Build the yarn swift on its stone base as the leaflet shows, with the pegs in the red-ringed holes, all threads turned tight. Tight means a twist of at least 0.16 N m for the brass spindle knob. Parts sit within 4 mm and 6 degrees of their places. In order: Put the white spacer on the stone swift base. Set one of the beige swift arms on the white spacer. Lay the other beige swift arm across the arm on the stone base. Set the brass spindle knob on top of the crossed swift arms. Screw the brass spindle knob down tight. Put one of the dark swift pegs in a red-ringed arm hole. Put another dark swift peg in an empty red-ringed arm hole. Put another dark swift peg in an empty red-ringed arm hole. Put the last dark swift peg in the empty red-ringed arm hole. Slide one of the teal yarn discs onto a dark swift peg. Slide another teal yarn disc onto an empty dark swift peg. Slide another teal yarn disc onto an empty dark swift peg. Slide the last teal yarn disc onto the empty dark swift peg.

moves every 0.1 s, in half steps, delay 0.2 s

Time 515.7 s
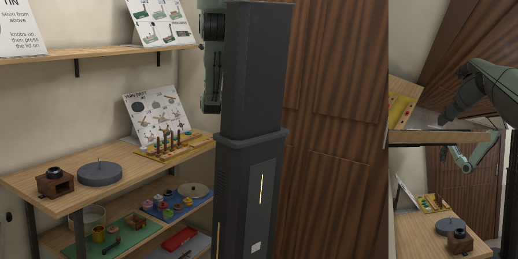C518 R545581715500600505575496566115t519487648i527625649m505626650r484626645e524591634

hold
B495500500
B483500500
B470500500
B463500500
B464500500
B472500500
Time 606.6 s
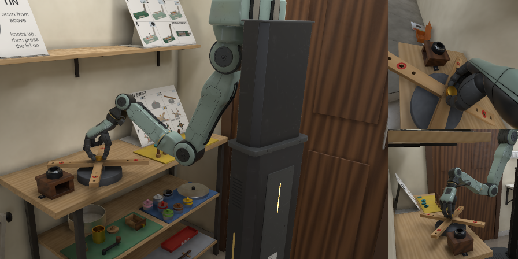C518 R403646606501600500400501497023t518532648i530574649m507574648r487549573e501627577

R494500500502574500500
R494498500502574500500
R496498502502576500500t505522494r500501498
R496500502502578500500
R496498502502582500500
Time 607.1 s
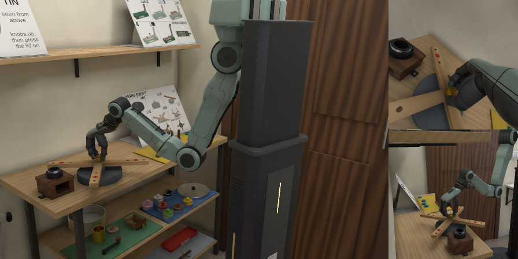C518 R403646607500600499423501564023t518532648i530574649m507575648r487550569e502629570

R496498502502582500500
R496498502502574500500
R496498502500562500500
R496498504500538498500
hold
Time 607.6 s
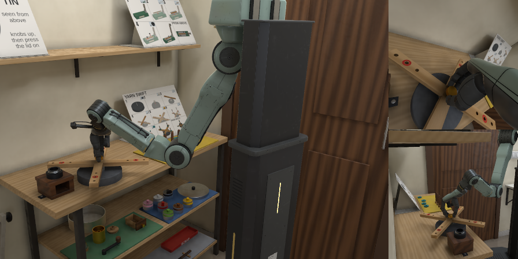C518 R403646607499600500487500599023t518532648i530574649m507575648r487551567e489624566

hold
Rt505518496
R496498502500498502500t502508498i500498499m500497499
R496498502500496502500t499500500i500501500m500501500
R496498502500492500500t500499500
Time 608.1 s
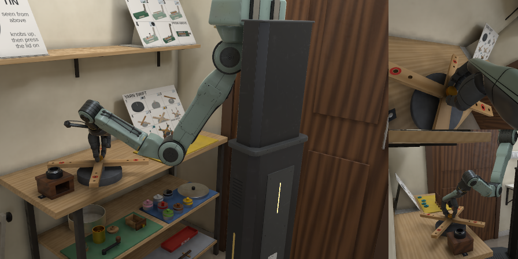C518 R403646607500600500503500600023t518532648i530574649m507575648r487551567e485622566

R496498502500482500500i500501500m500501500
R498500500500466500500t501500500i500502500m500501500
R500500498500444500500t501499500i500503500m500502500
R500500498500428500500t501499499i500503500m500503500
R500500500500422502500
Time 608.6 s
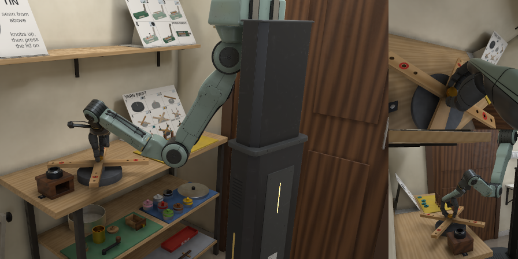C518 R402646607500600500481500598028t518529649i531576649m507577649r487551567e488623566

R500500498500422502500m500501500
R500500498500424502500t499500500
R500500498500426502500
R502500498498428500500
R502500498498428500500
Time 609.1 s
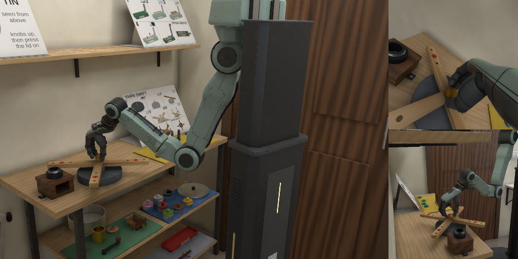C518 R402646606500600501420500560033t518527648i531578649m507579649r487551567e501628569

R502500500498426502500
R502500498498426500500
R502500498498426500500t500501500
R502500498498422500500
R502500500498418500500
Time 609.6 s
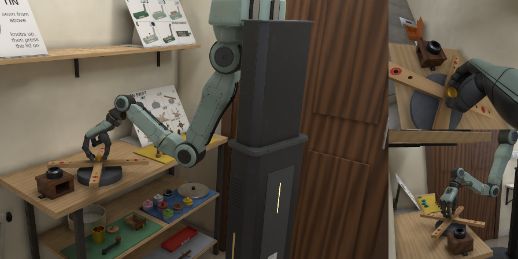C518 R403646606500600501400500494033t518527648i531578649m507579649r487551567e501628576

R502500500498416500500
R502500500498422498500t502500500i500501501m501499501r500497513
R502500500500438498500i500499501m501497501
R502498500498460498500t501500501
R502498500498484498500i500496500m500497500
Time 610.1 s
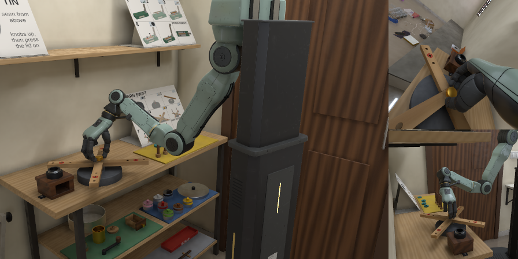C518 R403646605500600501431500428033t519527648i531579649m508579649r487548574e490620587

R500500500500508500500t500505500i500500499m500499500
R500500500500528500500t501514497i499496499m500495498r500500497
R500500500500550500500t501521495i499492498m499491497r500500496
R498500498500572500500t502523494i499491498m499491496
R496498498500582500500i499492498m499491497r500500496
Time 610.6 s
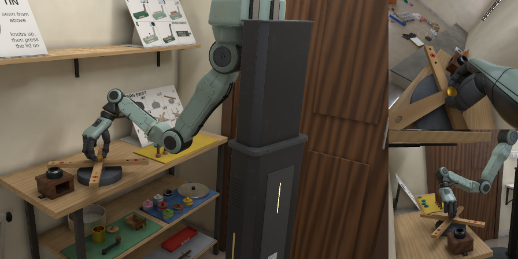C518 R403646606500600500429500430025t519530648i530575649m508575649r487548578e488619589

R496498498500584500500
R496498498500582502500m500491497r500500497
R496500500502578502500t504522494r500501497
R496500500502576500500r500501497
R496498500502574500500
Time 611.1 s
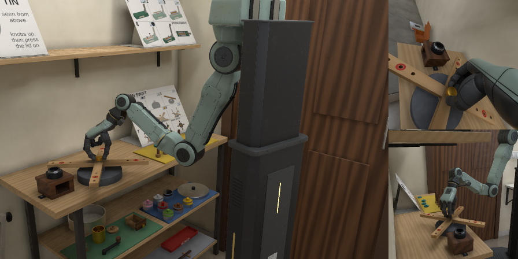C518 R403646606500600499400500492023t518531648i530573649m507573649r487548573e500627578

R496498500502574502500r500501497
R496500500500576502500
R496500500500576500500
R496498500502576498500r500502499
R496500502502580500500
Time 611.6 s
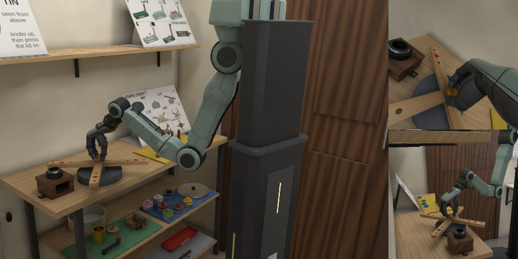C518 R403646607500600499424500565023t518531648i530573649m508573649r487550568e502629570

R496500502500582500500
R498498502500578500500
R498498502502568498500
R496498500502548498500
R496498500500522500500
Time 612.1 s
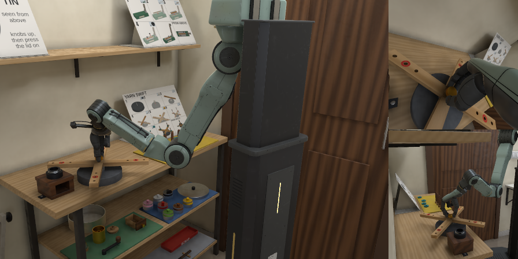C518 R403646607499600500488500599023t518531648i530573649m508574649r487552568e490624567

R496498500500506500500t505521495
hold
hold
R496498500500498500500t502511498i500496499m500495498
R496498502500496500500t500501500i500499500m500499500
